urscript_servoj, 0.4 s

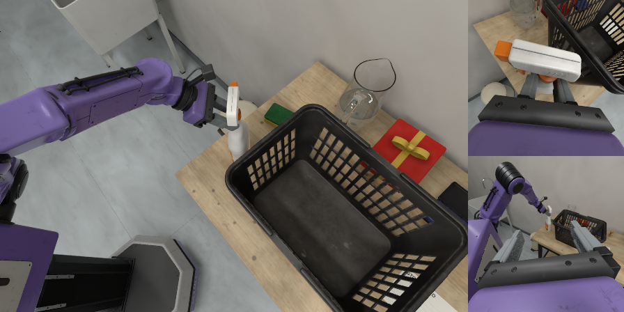R joints 138 83 92 130 137 55 -46, 329 -108 537, 26 94 -22, 95 -21 23, 94. L joints 143 -11 -48 118 119 -58 88, 526 469 223, 71 2 -70, 3 -100 1, 33. Torso joints 826. Camera 624 129 813, -13 37 -92, 99 9 -11
servoj([2.4120, 1.4477, 1.6050, 2.2661, 2.3974, 0.9529, -0.8063]) # right
rq_move(0) # right
servoj([2.5033, -0.1887, -0.8364, 2.0508, 2.0773, -1.0125, 1.5401]) # left
rq_move(167) # left
set_torso([0.826])

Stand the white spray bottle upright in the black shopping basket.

servoj([2.4122, 1.4528, 1.6054, 2.2703, 2.3977, 0.9533, -0.8072]) # right
servoj([2.6706, -0.2603, -0.9440, 1.9427, 1.7877, -1.1599, 1.8805]) # left
rq_move(205) # left
set_torso([0.827])
